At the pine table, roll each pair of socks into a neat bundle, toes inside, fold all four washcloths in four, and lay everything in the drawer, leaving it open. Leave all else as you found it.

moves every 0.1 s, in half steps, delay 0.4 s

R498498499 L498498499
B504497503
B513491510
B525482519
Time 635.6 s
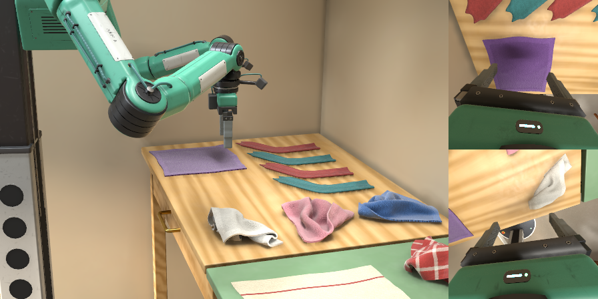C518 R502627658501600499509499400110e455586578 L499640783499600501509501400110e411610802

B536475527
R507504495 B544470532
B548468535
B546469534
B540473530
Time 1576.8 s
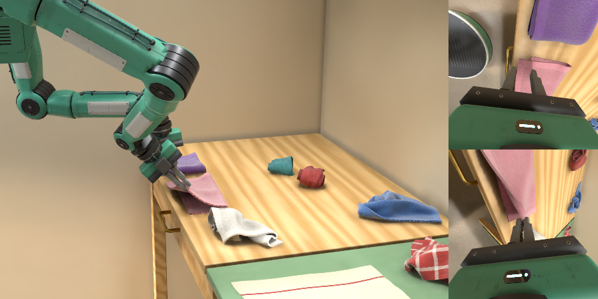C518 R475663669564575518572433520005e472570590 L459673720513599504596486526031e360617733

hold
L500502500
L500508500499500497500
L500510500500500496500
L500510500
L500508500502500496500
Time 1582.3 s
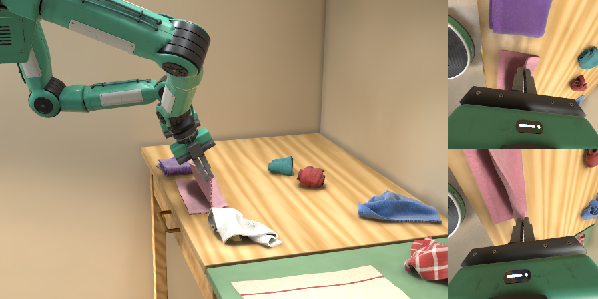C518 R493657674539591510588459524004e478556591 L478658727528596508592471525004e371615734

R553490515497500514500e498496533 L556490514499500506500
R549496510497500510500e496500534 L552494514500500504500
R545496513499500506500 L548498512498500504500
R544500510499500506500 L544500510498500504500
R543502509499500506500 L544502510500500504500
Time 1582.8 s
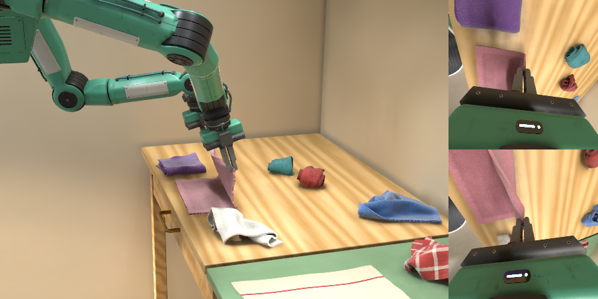C518 R510653678525597506593475525004e479552597 L494655731523597507594476526004e389610734

R541504508500500504500 L543504509500500504500
R538506509498500504500 L540506510498500504500
R534508509498500504500 L534508509498500504500
R517506507 L519504503
R504500502 L504500500
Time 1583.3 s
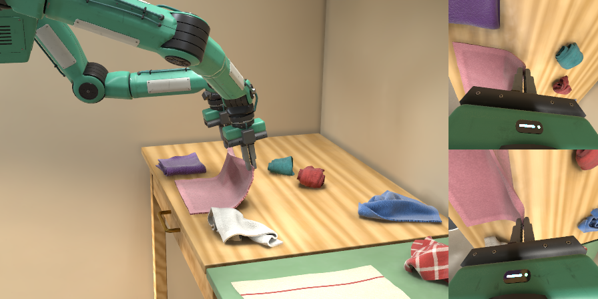C518 R522654682519598505595480526004e477555605 L507656735518598505595481526004e403603733

hold
R497496496
hold
hold
hold
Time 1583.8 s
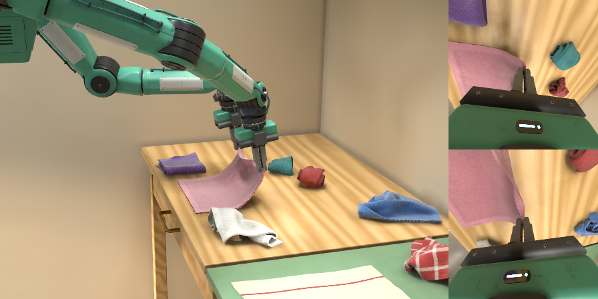C518 R527655684517598504595482526004e474557610 L512657736517599504595483526004e409599732

hold
hold
hold
hold
hold
R495496497 L494496499
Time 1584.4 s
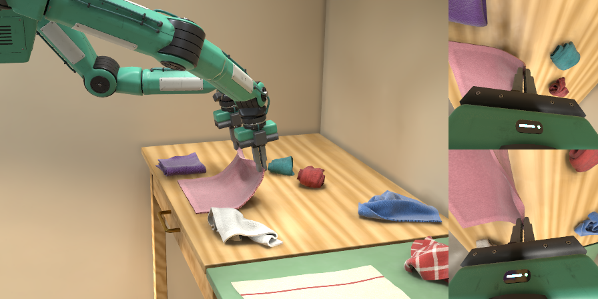C518 R527655684517598504595482526004e474557610 L512657736517599504595483526004e409599732

R480494491502500492500 L478492495502500492500
R464490487504500484500e519476460 L460488490504500484500e441536514
R454490485506500480500 L451488485506500480500e426540515
R452492484506500480500 L451490485507500479500e426536511
R454496485504500480500 L452494488507500479500
R454500485504500480500 L452498488504500480500
R453502486506500480500 L451502485503500481500
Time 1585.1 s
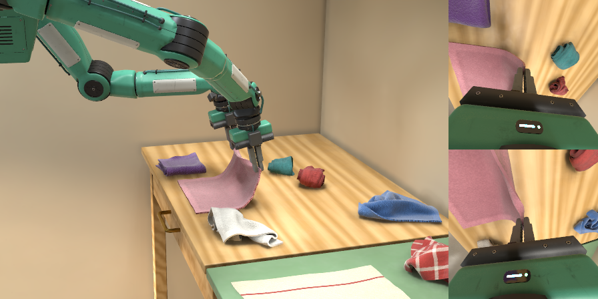C518 R524655682523597506594476525004e477555605 L508656735522597506594477526004e402604733

R453508486505500482500 L450508487505500482500
R451514485505500482500 L451514485505500482500
R451522485505500482500 L451522485505500482500e430514499
R453526486504500484500 L452526488504500484500
R455526487504500484500 L454526489504500484500
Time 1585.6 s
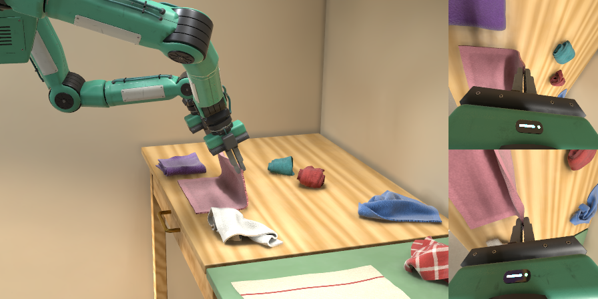C518 R511654678540591511588458524004e479551596 L495655732540591511588459524004e380613735

R455528487503500486500 L455528487505500487500
R456530485503500486500 L455528487504500488500
R458530489502498488500e484534505 L458530489504500488500
R461530488504498488500e484532505 L462530491504500488500
R466528491503500490500 L466528491503500490500
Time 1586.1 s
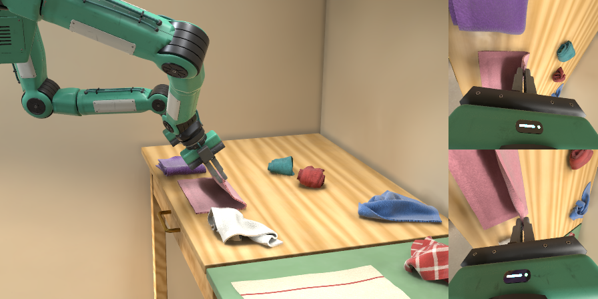C518 R499660675553583515580445522004e477559592 L483661728553583514580445522004e361617734

R472526492502500492500 L472526492502500492500e470500493
R479522493501500494500 L479522493501500494500e480500494
R485520494501500494500 L485520494501500494500e486500492
R493516496 L493516496
R499512497 L498514499
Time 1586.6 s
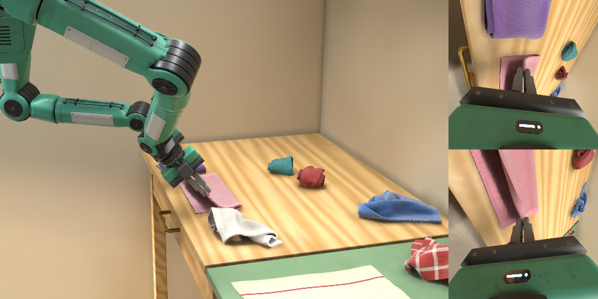C518 R488669672562577517574436520004e472568592 L472670726561577517575436519004e346618730

R506508501 L508508502
R510506503 L512504504
R508502502 L506502501
hold
hold
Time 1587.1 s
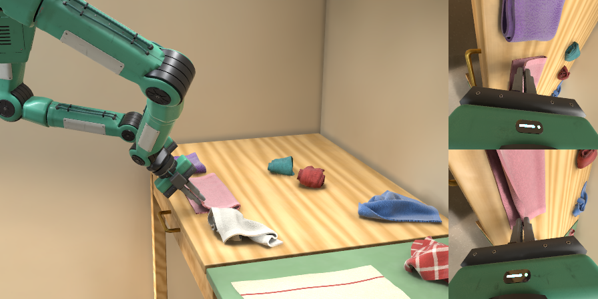C518 R485674671565574518572433520004e469573593 L469675725564574518572433519004e343618728

hold
hold
L500498500
R501498498
hold
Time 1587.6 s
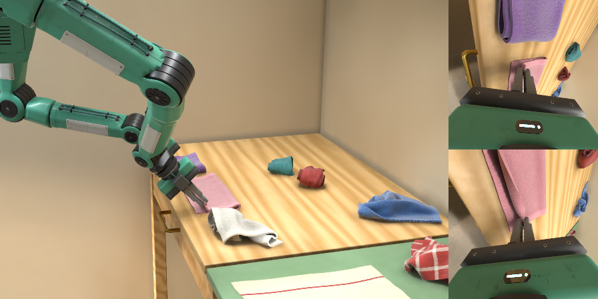C518 R487675671564574518572433520004e469574594 L471676725564574518572433519004e344618728

hold
hold
R500498500500500500510 L500496500500500500510
R502496501500500500511 L502496501500500500512
L503496499
R501496498500502500508 L501496498500498500508
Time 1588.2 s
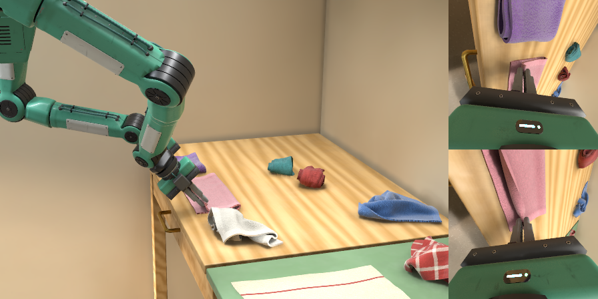C518 R487675671564574518572433520004e469573593 L471676725564574518572433519004e345618728

R501496498 L499494497
R500494500500500500508 L498494499500500500507
R498494499
R498494499 L498494499500500500503
R496494498 L498494499
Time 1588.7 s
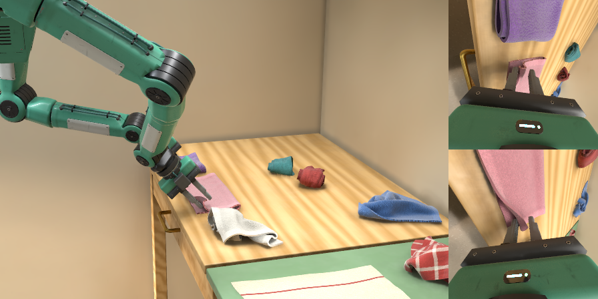C518 R488675671564575517572433519023e469573594 L472676725564575518572433520024e345618728

R495494497 L495494497
R490494497 L488494496
R484494496500500500503 L484492496
R480492494 L482492495
R480492494 L480494494
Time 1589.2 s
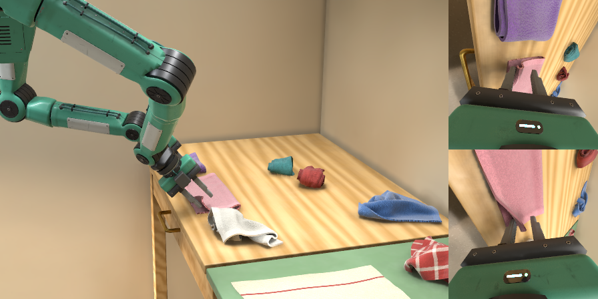C518 R488673671564575517572433520031e470572593 L471675725564575518572434520034e345618728

R487496495 L487496495
hold
L498498499
R498498499
hold
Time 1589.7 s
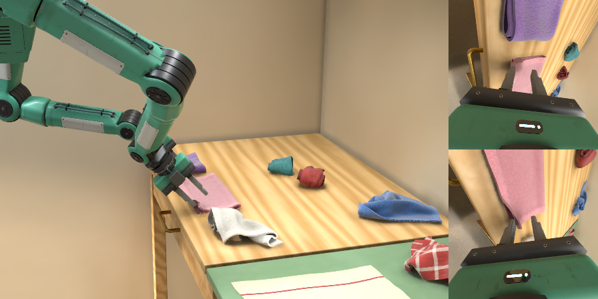C518 R484672670564575517572433520034e470573592 L467673724564575518572434520034e341618727

hold
hold
R488498496501500498500 L492488498
R479496493e500500500 L487480495e490498510
R477494492 L487478495501500498500
R480492496 L490478497501502498500
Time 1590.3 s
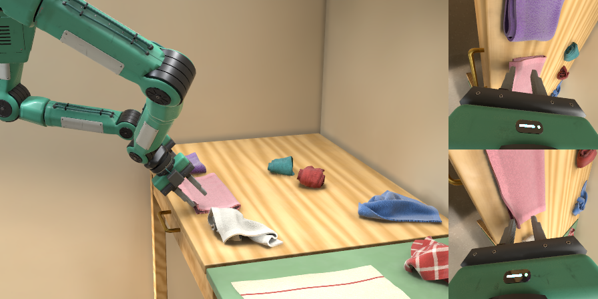C518 R483672670564575517572433520034e470573592 L467673724564575518572433520034e341618727

R484490492501500503500 L495478497503508506500
R488482489501502507500 L501478494509514514503
R494472486500502509500 L508478489511518517500
R495464479499502511500 L511478483512520520500
R499460472499502511500e520462470 L516478479512520520500
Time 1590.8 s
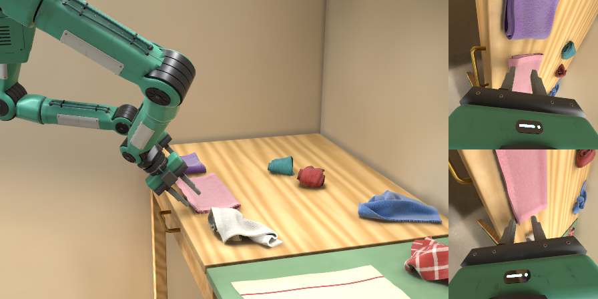C518 R478671669564575518572433519034e470573591 L465668723564575517573434517034e338617730

R500462470499502511503e519462469 L519478474512520520500
R502466471502506510500e514468469 L520480470512520520500
R503472472503510511500 L521482468512520520503
R506476472504514514500 L522484467512520520500
R511478470504516514500 L520488467512522520500
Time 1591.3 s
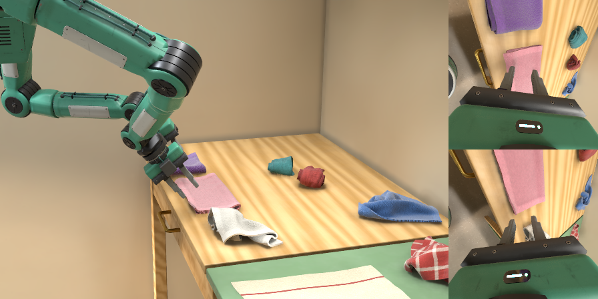C518 R478662663557581516578441518037e474565583 L469663719552584516585448496037e350616736

R512480468505518512500 L519492469512522520500
R514480469507518513500 L519494469510524519500
R515480467506518514500 L519496469510526519500
R519482465506518514500 L518498471508528520503e561486501
R521484466504518514500 L517498468508530520500e562484499
